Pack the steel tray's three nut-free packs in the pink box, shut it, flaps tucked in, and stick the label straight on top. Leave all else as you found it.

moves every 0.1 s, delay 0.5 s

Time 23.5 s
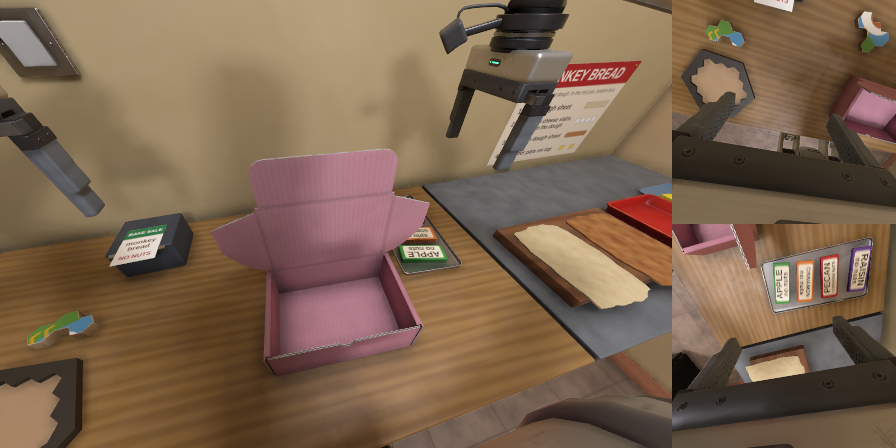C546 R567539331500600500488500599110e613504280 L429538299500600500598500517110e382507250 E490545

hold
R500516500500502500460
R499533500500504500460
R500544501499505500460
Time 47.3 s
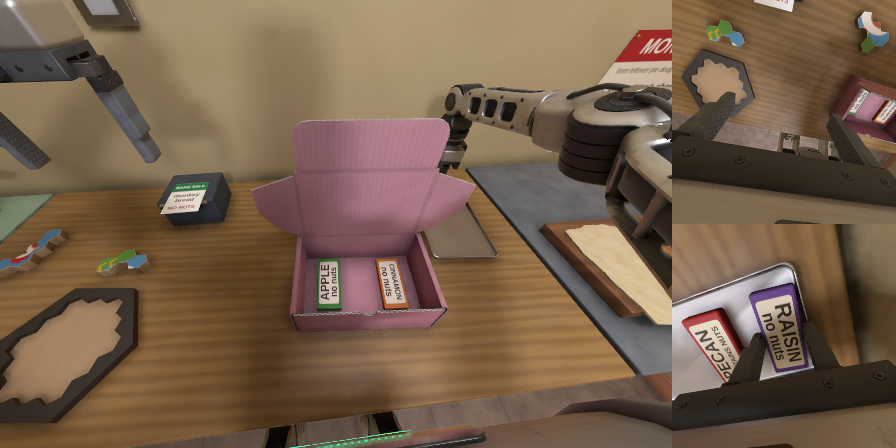C548 R570601378500600500506500600044e580531308 L434536305500600500599500510110e384506259 E494548

R500485500
R501470498500501500500
R503460488500504499500
R504459477500507499500e533466482
R507462467500509499500e538466476
R508468460499509499500e539474471
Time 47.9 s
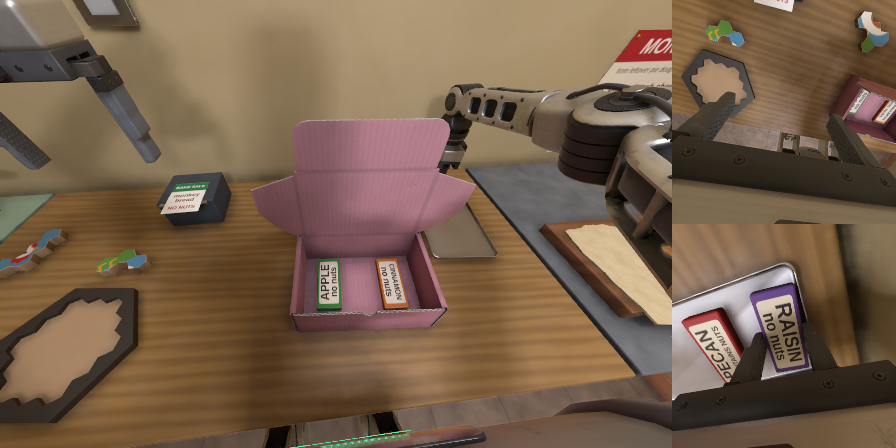C548 R570599378500600500506500600043e580530308 L434536305500600500599500510110e384505259 E494548

R509473456499510499500e538482469
R510477454499511499500e535485467
R510480452498512499500e532491467
R509483450498512499500e529495467
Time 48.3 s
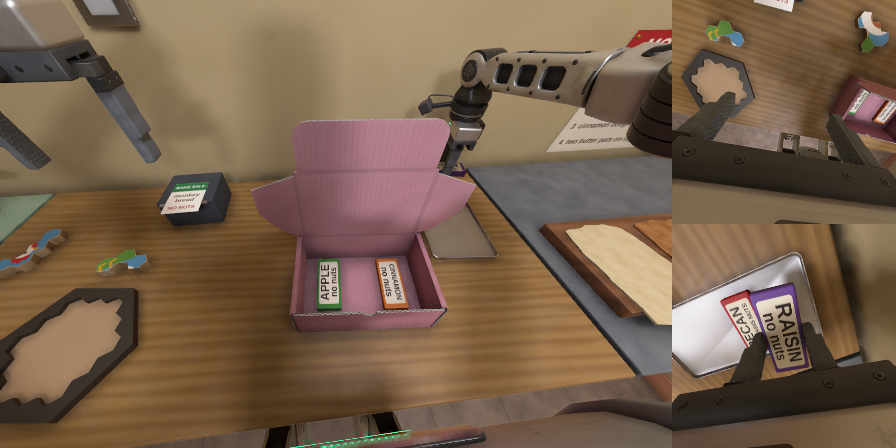C548 R572581369501600500516499599043e593517301 L434537305500600500599500510110e384506259 E494548

R507484450498513499500
R505486449498514499500
R502487449498514499500
R498488449498515499500
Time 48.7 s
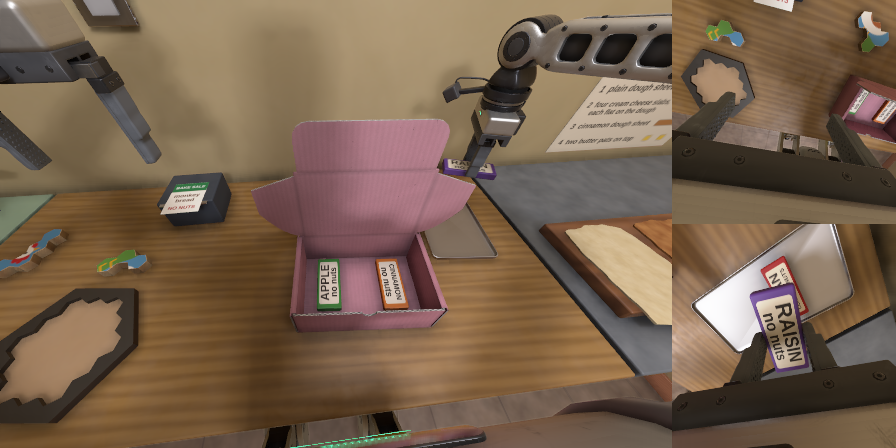C548 R576571349503600499531500595043e609510286 L434537305500600500599500510110e384506259 E494548

R492490449498516499500
R485491451498517499500e509504481
R476493455499518499500
R468495459499519499500
